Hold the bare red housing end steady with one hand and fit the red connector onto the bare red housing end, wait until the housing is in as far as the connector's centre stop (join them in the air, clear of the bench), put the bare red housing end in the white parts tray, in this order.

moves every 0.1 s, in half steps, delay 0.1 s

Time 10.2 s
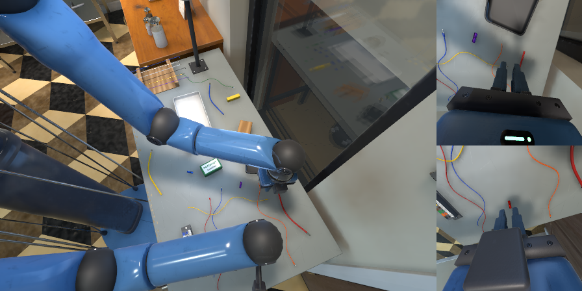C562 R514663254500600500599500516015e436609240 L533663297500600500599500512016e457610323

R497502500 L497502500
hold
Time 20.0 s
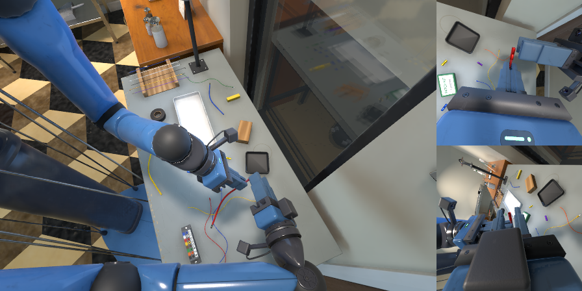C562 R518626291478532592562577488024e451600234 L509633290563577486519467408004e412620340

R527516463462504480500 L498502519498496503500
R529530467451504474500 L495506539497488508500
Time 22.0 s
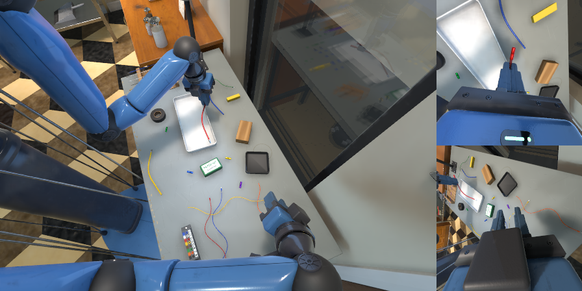C562 R528633280497574567576545454024e450600235 L478654379510599502597490476004e410620332

L432546553497478520500
L441558535497484520500
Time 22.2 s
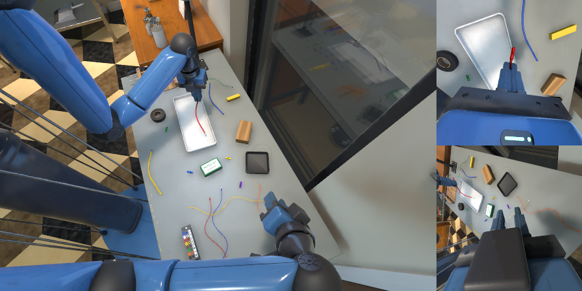C562 R528633280497574567576545454024e450600235 L470658386503600500599497486004e412620332

L456560516498492516500
L473554502498498512500
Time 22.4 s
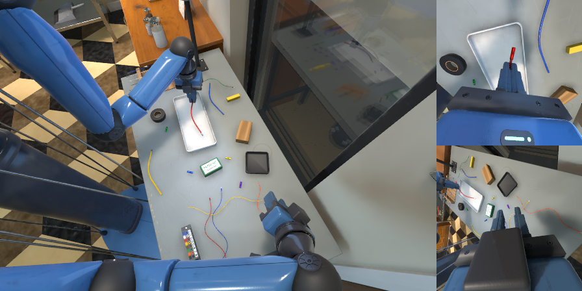C562 R528633280497574567576545454024e450600235 L463667389495600498600505491004e412620332

L482542496498500509500
L485530496498500506500
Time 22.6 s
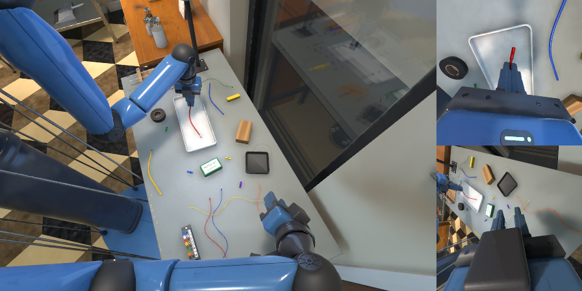C562 R528633280497574567576545454024e450600235 L462671389492600497599507491004e412620332

L490522497499500504500
L492518497
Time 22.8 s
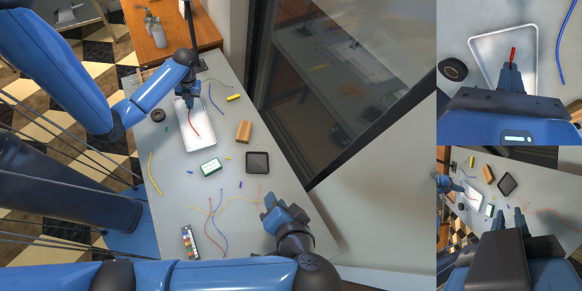C562 R528633280497574567576545454024e450600235 L460674388490599497599509491004e412620331

L496512499
L498506499
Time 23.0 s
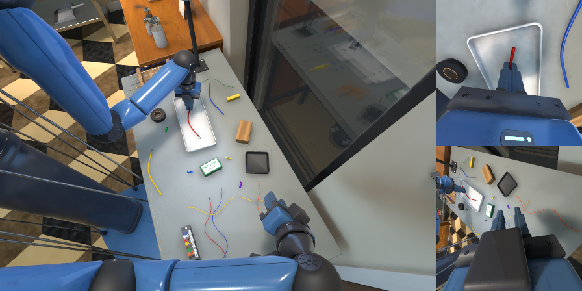C562 R528633280497574567576545454024e450600235 L459676388490599497599510491004e412620331

hold
L500500500
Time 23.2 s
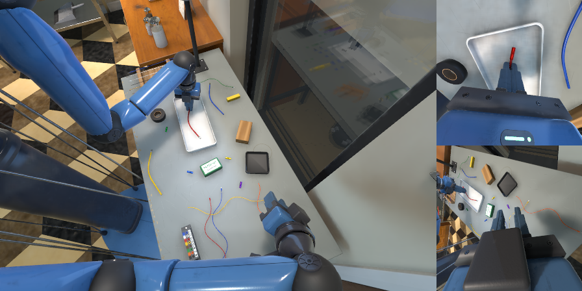C562 R528633280497574567576545454024e450600235 L459676388490599497599510491004e412620331

L500500500499500502500
hold
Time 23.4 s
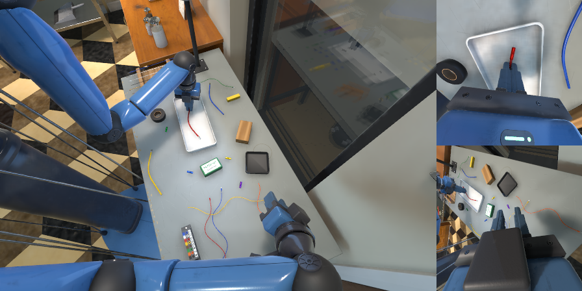C562 R528633280497574567576545454024e450600235 L459676388490599497599510491004e411620331

hold
hold
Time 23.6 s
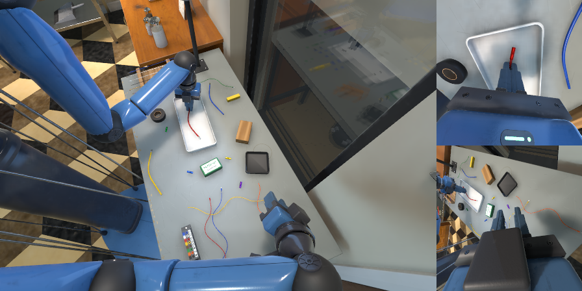C562 R528633280497574567576545454024e450600235 L459676388489599496599511491004e412620331

hold
hold
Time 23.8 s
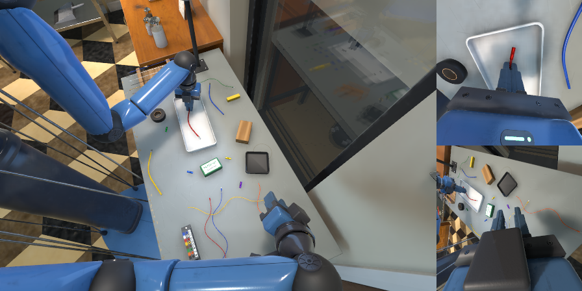C562 R528633280497574567576545454024e450600235 L459676388489599496599511491004e412620331

hold
hold
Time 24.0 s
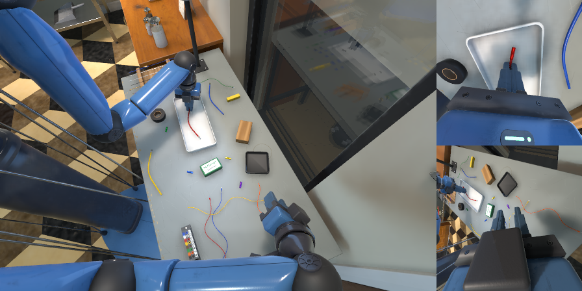C562 R528633280497574567576545454024e450600235 L459676388489599496599511491004e412620331

L500498500500500500516
hold
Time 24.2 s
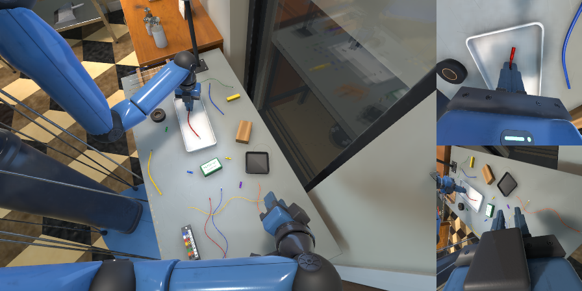C562 R528633280497574567576545454024e450600235 L459676388489599496599511491004e412620331

hold
hold
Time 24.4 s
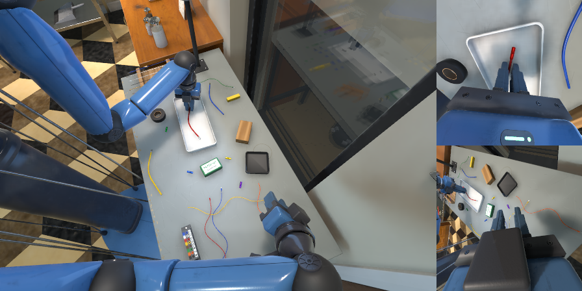C562 R528633280497574567576545454024e450600235 L459676388489599496599511491018e412620331

hold
L502494501501500498500
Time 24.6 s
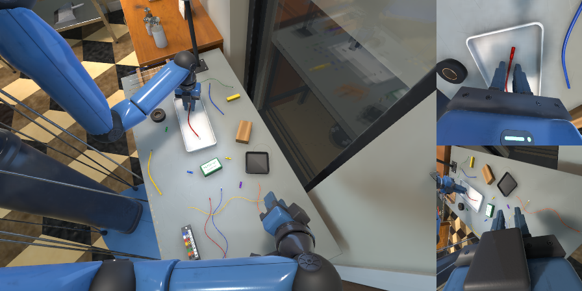C562 R528633280497574567576545454024e450600235 L459676388489599496599511491020e412620331

L506482502501500496500
L509470502502500494500
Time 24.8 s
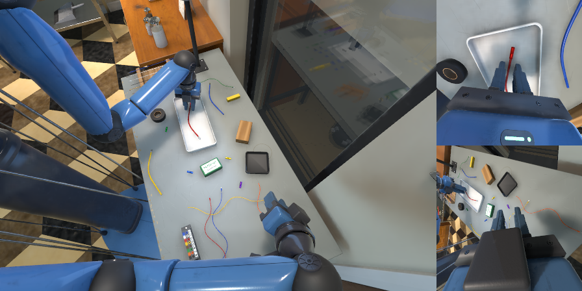C562 R528633280497574567576545454024e450600235 L460675388490599497599510491020e412620331

L512462504503500492500
L522454502502500491500
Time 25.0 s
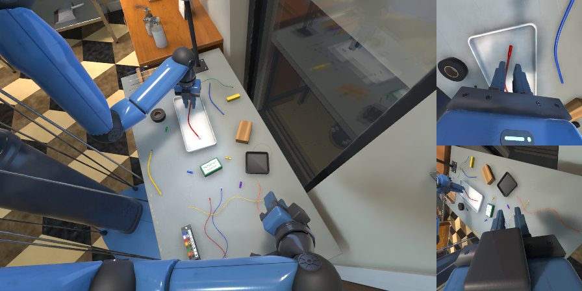C562 R528633280497574567576545454024e450600235 L461671389493600498599507491020e412620331

L531446499503500490500
L537444496503500490500
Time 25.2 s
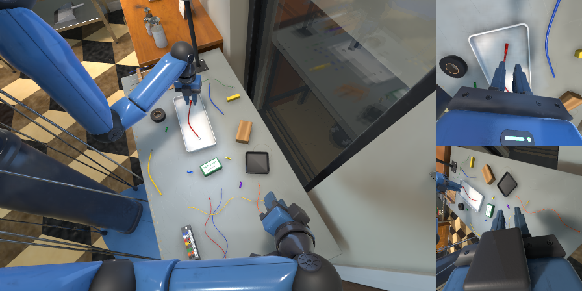C562 R528633280497574567576545454024e450600235 L464666389496600499600504491020e412620332

L538448494503500490500
L535456495502500491500
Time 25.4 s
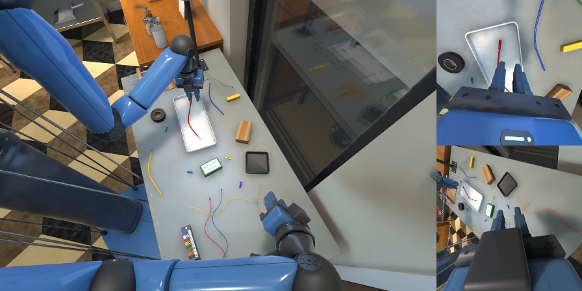C562 R528633280497574567576545454024e450600235 L469658388501600501600499492020e413620333

L527464496501500493500
L517478498501500496500
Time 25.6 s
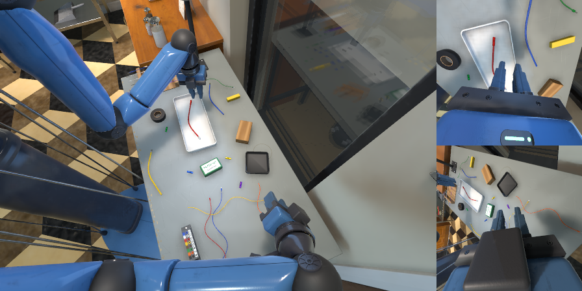C562 R528633280497574567576545454024e450600235 L472655388503600501600497491020e414620334

L508492499
hold
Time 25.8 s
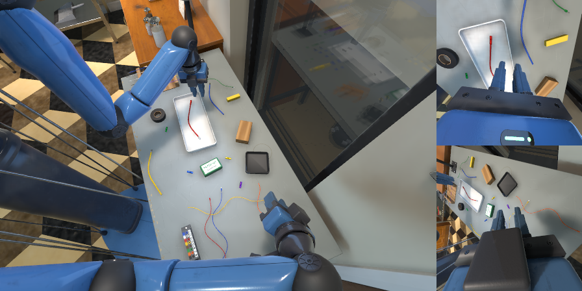C562 R528633280497574567576545454024e450600235 L473653387505600502600496491020e415620335

hold
hold
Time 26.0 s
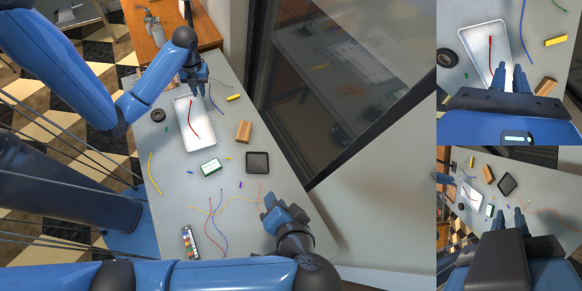C562 R528633280497574567576545454024e450600235 L473653387504600502600496491020e415620335

hold
hold
